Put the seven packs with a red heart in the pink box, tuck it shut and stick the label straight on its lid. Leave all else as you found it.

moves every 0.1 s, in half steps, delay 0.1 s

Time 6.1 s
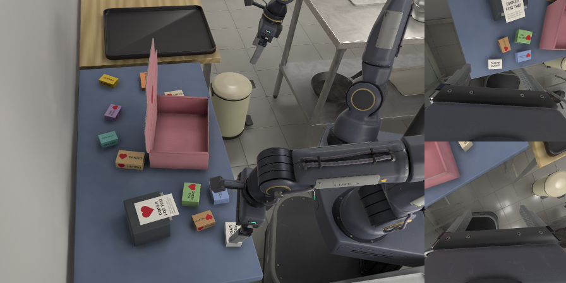C547 R544692530472596496513507599110e635615518 L523692373477596518507483598110e612615360

R497494504511490510500 L497494495484516513500
L499494496486514512500
L499494496490510511500
hold
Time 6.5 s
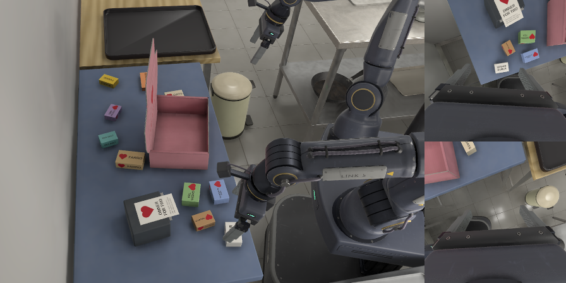C547 R543691530466594502504500600110e637615516 L522691372469595509520498598110e615615360

hold
L502500500500500500500
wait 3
R502498500 L502498498
hold
hold
L502498500
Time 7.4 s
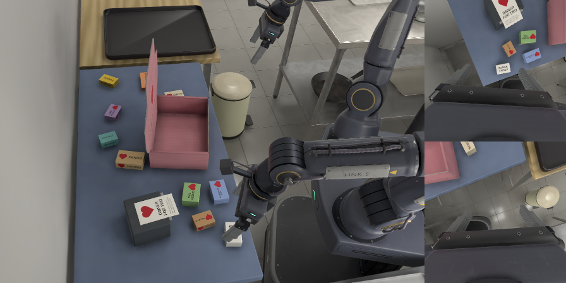C547 R543691530466594501505500600110e637615516 L522691372467594508522500598110e616615361

R502498498
B501499501
B506494506
B515484516
B525473527
B534464537
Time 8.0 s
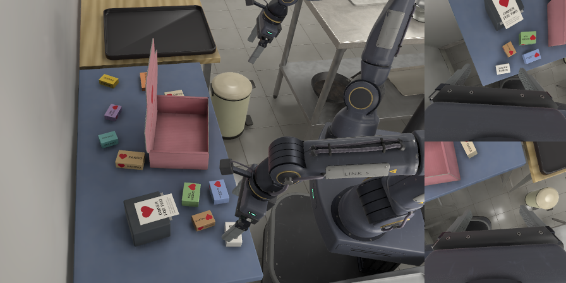C547 R537690531465594501502500600110e629615523 L521691373466594507519500598110e615615367

B539460541
R500500502 B540459542
B537462539
B531467534
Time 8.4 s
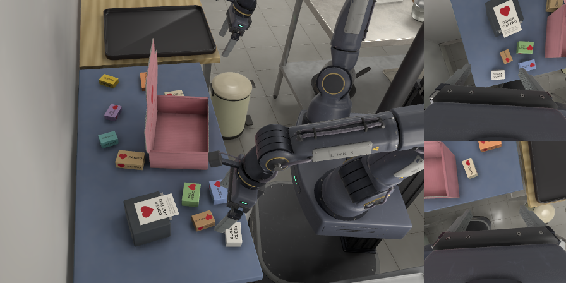C547 R512691538466594496489500599110e604615540 L514691378466594502507500600110e609615383

B523476525
L504498499 B512488513
hold
hold
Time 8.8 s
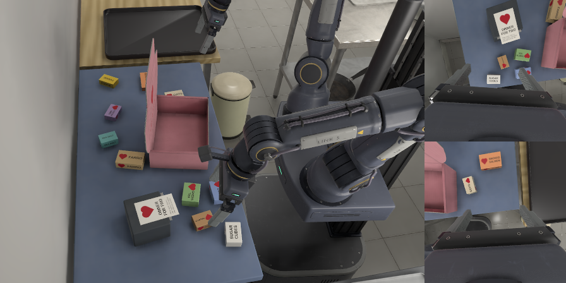C547 R498691540466594494483500599110e594615545 L511691380466594500501500600110e607615389

hold
hold
hold
hold
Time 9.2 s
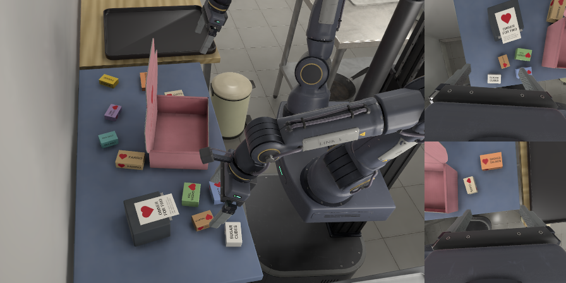C547 R499691539466594494483500599110e594615545 L511691380466594500501500600110e606615389

R500500498500500500460
R495504483500496500460
R488510463500494500460
R478520438500490498500
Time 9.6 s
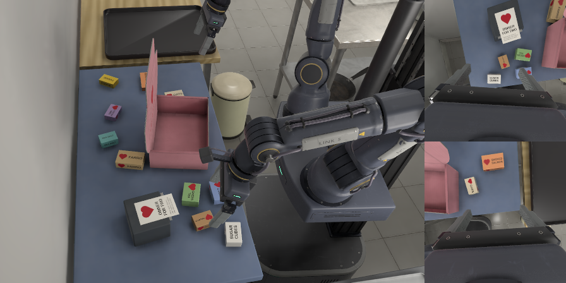C547 R498692537466594494482500598106e593615545 L511691380466594500501500600110e606615389

R471528420500486498460
R468536414500484500471
R467542419500486500500
R468554438500490498500
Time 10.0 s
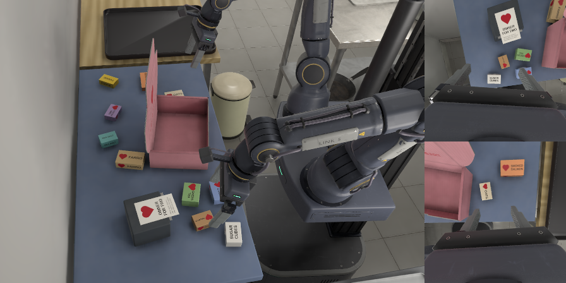C547 R490700518469595491471500596063e578617548 L511691380466594500501500600110e606615389

R471564457500494500500
R480558476
R488544488
R494522497
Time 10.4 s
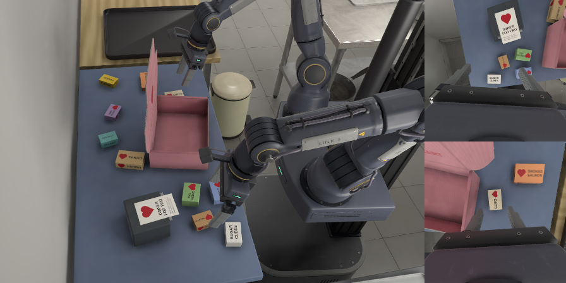C547 R485712512469595490469500595055e566621548 L511691380466594500501500600110e606615389

hold
hold
hold
R498514500500498500500
R494534497
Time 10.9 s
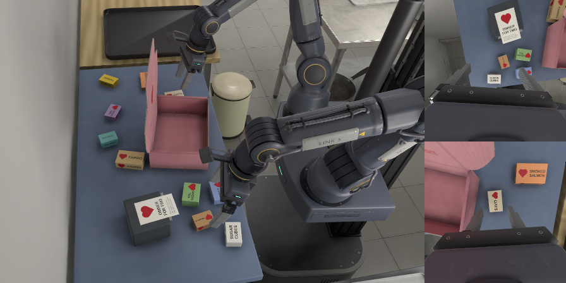C547 R485713512469595490468500595055e565621548 L511691380466594500501500600110e606615389

R489556494
R483566491
R485558493
R490540496
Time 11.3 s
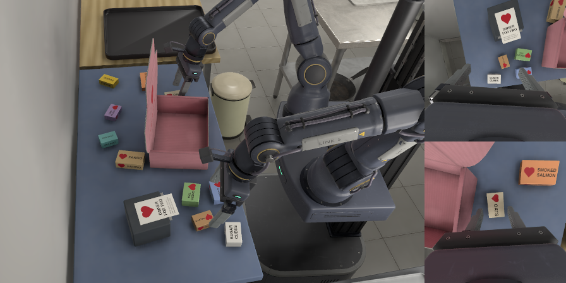C547 R482724511469595490468500595055e557624548 L511691380466594500501500600110e606615389

R496518499
hold
hold
R502498500500500500497
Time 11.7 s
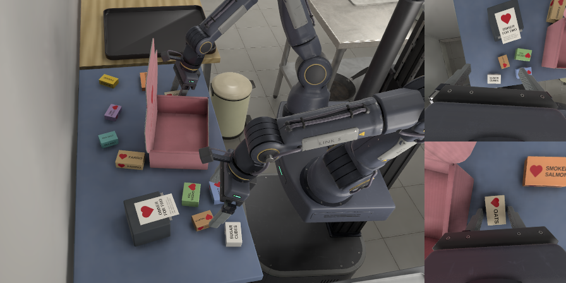C547 R480729510469595490468500595055e553627547 L511691380466594500501500600110e606615389

hold
hold
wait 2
R500498500500500500497
hold
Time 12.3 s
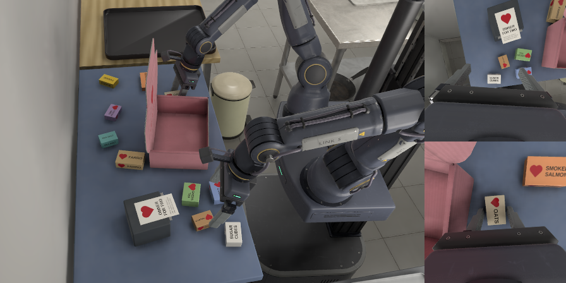C547 R480729510469595490468500595049e553627547 L511691380466594500501500600110e606615389

R502500498500498500497
hold
R502498500500500500497
hold
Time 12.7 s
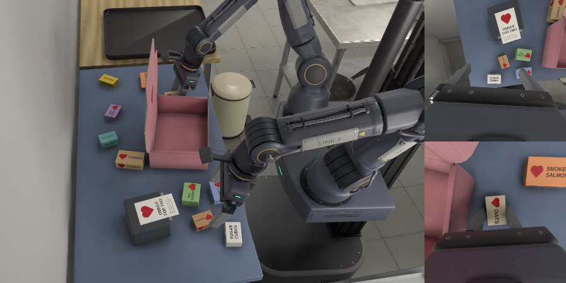C547 R480730510470595489467500594046e553627547 L511691380466594500501500600110e606615389

R500498500500500500497
hold
R502500500500500500497
hold
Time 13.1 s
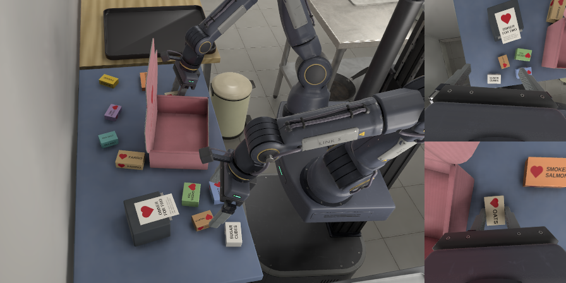C547 R480729510470595489467500594040e553627547 L511691380466594500501500600110e606615389

hold
R502496500
R504484499
R507466497
R513444492
R520426487
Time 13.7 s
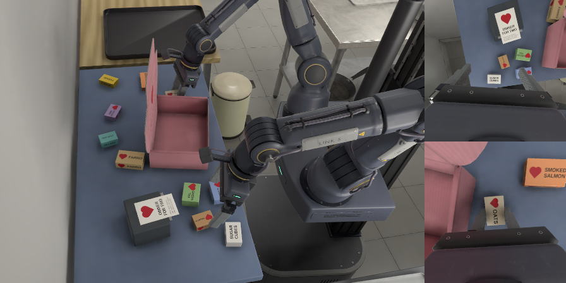C547 R481726510470595489467500594039e555626547 L511691380466594500501500600110e606615389

R525420484
R527426484
R523442486
R516462490
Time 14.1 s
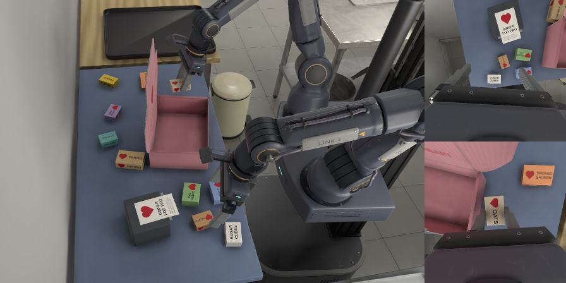C547 R486709506470595489467500594039e567620546 L511691380466594500501500600110e606615389

R509480495
hold
hold
hold
